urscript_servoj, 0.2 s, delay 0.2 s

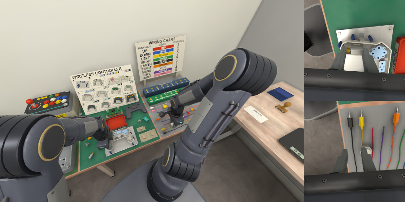R joints 48 8 10 132 -33 32 -86, 256 -379 882, 0 0 -100, 97 -25 0, 28. L joints -53 51 -28 108 8 36 90, 386 1 863, 0 0 -100, 90 -43 0, 33. Torso joints 516. Base. Camera 35 -49 1528, 53 -40 -75, -60 -80 0
servoj([0.8372, 0.1339, 0.1810, 2.3056, -0.5787, 0.5573, -1.5044]) # right
rq_move(191) # right
servoj([-0.9186, 0.8828, -0.4930, 1.8918, 0.1337, 0.6207, 1.5670]) # left
rq_move(178) # left
set_torso([0.516])
set_base([0.000, 0.000, 0.0000])

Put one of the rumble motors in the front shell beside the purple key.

servoj([-0.9075, 0.9025, -0.4846, 1.8925, 0.1394, 0.5984, 1.5626]) # left
rq_move(188) # left
